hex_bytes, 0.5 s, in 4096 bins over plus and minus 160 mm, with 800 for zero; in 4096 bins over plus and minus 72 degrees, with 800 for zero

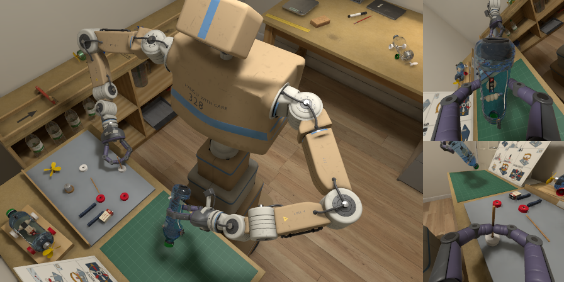R -358 1037 682, 30 39 -87, -94 0 -33, 0, tips 0 -8 130, 0 7 131. L -109 925 438, -76 46 45, 64 61 47, 44, tips 0 32 145, 0 -29 146. Base. Camera 1087, 0 79 61, 100 0 0

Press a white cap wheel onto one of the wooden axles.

800800800800800800E108007788168008AE81B800800800800800800C31800800800800800800800800800
